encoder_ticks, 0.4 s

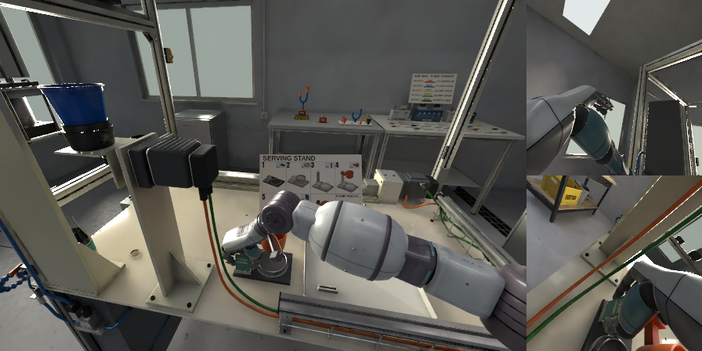R joints 97 23 -80 98 73 -56 -21, 686 161 60, 20 0 -98, 1 100 0, 24, tips 22 27 153, 22 87 155, 9 56 80. L joints 139 119 -40 135 -124 72 -98, 293 619 769, 93 27 -25, 0 -68 -73, 119, tips 21 14 152, 30 -130 154, 6 -130 154. Torso joints 427. Base. Head 10 27. Camera 230 16 600, 88 15 -45, 17 -98 0
3150,2310,1143,3167,2874,1412,1810,24,22,27,153,22,87,155,9,56,80,3630,3402,1596,3583,632,2873,929,119,21,14,152,30,-130,154,6,-130,154,427,0,0,2048,2162,2356

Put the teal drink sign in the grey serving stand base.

3132,2317,1169,3144,2943,1428,1770,9,23,33,152,23,82,154,9,55,81,3630,3402,1596,3583,632,2873,929,119,21,13,152,30,-130,154,6,-130,154,427,0,0,2048,2161,2355
